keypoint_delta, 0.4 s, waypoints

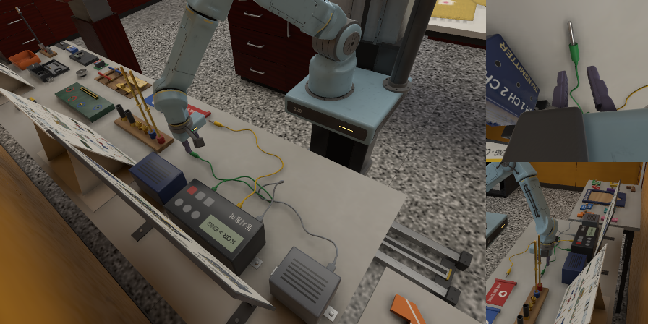R -232 586 610, 1 100 0, 62 -1 79, 28. Base. Camera 1402, -8 74 67, 99 11 0

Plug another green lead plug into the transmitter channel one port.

R494506506 B500500500
